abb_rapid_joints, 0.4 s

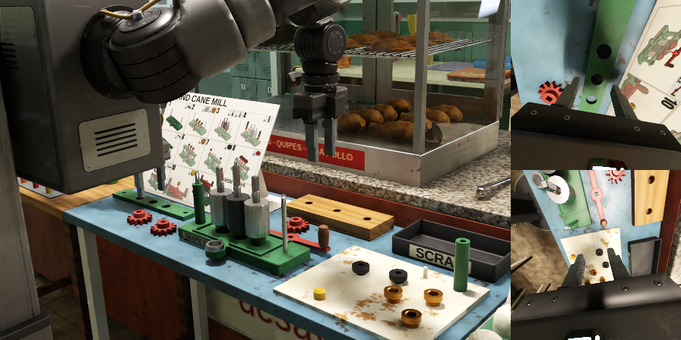R joints 116 31 -120 118 -66 13 85, 470 -227 235, 0 0 -100, 100 -2 0, 42. L joints 88 44 -118 104 -62 -8 58, 473 330 47, 0 0 -100, 100 0 0, 57. Torso joints 803. Base. Camera -442 -908 557, 69 65 -30, 67 -74 -5
T_ROB_R: MoveAbsJ [116.4,30.7,-119.9,118.1,-65.8,12.9,85.5], vmax, fine, tool0;
T_ROB_R: g_MoveTo 41.8;
T_ROB_L: MoveAbsJ [88.1,43.8,-117.6,104.0,-62.2,-8.0,58.3], vmax, fine, tool0;
T_ROB_L: g_MoveTo 56.9;
Set_torso [802.9];
Set_base [0.0,0.0,0.0];

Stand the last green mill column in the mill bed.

T_ROB_R: MoveAbsJ [116.0,42.3,-127.0,112.6,-65.9,10.6,67.8], vmax, fine, tool0;
T_ROB_L: MoveAbsJ [88.0,43.8,-117.6,103.9,-62.1,-8.0,58.3], vmax, fine, tool0;
Set_torso [803.8];
Set_base [0.2,0.0,0.0];
